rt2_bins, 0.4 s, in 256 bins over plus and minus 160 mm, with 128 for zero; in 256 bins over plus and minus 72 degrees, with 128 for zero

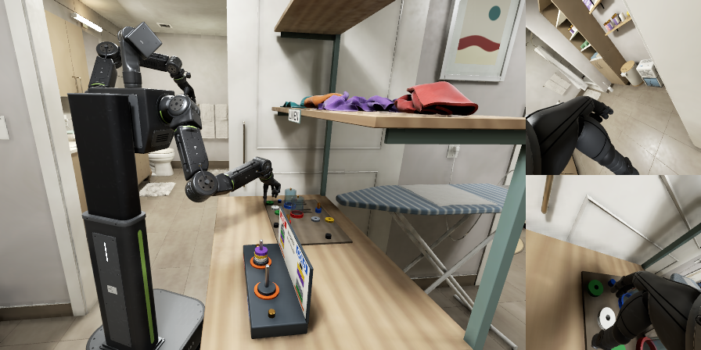R 310 -493 64, -1 0 -100, 95 -30 -1, 66, tips 12 0 104, 20 78 105, 5 78 105, -8 34 55, -18 33 50. L 474 32 492, 0 0 -100, -100 0 0, 81, tips 13 10 103, 18 -89 104, 3 -90 105, -11 -90 102, -24 -88 86. Base. Camera -781 -802 493, 92 29 -27, 31 -95 2

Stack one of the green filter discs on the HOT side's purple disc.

0 155 136 121 128 128 134 46 128 128 128 128 128 128 128 128 128 128 128 128 128 128 128 128 128 128 128 128 128 0 128 128 128 128 128 128 128 128 128 128 128 128 128 128 128 128 128 128
